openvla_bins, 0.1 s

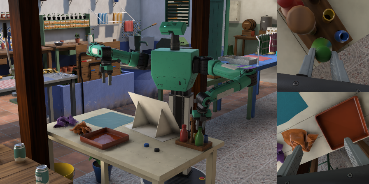R -215 -66 2428, 1 97 24, 52 20 -83, 79. L 385 222 2224, -1 86 52, 100 -4 9, 28. Base. Camera 887, -1 -97 -24

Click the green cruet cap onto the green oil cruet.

128 128 128 128 128 128 183 128 129 128 128 128 128 0 128 128 128
